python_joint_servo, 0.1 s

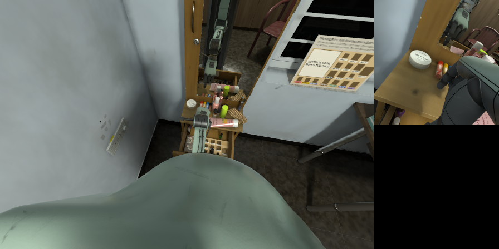R joints -6 3 99 -2 -60 15, 626 82 175, 10 14 -98, 99 -10 9, 54, tips 19 6 149, 19 106 150, 7 52 90, -14 49 79. Torso joints 591. Base. Camera 95 16 1005, 50 13 -86, 25 -97 0
arm.servo_j([-0.108, 0.055, 1.733, -0.027, -1.042, 0.260])
arm.gripper.move(0.054)
arm.move_thumb(0.019, 0.006, 0.149)
arm.move_index(0.019, 0.106, 0.150)
arm.move_middle(0.007, 0.052, 0.090)
arm.move_ring(-0.014, 0.049, 0.079)
torso.move(0.591)
base.move(0.000, 0.000, 0.000)

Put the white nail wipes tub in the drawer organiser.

arm.servo_j([-0.203, 0.126, 1.658, -0.252, -1.078, 0.589])
